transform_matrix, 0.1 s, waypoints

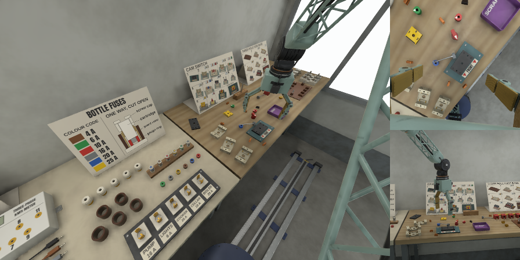R 773 100 138, 0 0 -100, 0 -100 0, 176. Base. Camera 55 238 661, 65 24 -72, 35 -94 0
matrix: 1.000 0.000 0.000 0.773 0.000 -1.000 0.000 0.100 0.000 0.000 -1.000 0.138; gripper: 0.176
base: 0.000 0.000 0.000

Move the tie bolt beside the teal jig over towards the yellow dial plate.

matrix: 1.000 0.000 0.000 0.773 0.000 -1.000 0.000 0.100 0.000 0.000 -1.000 0.118
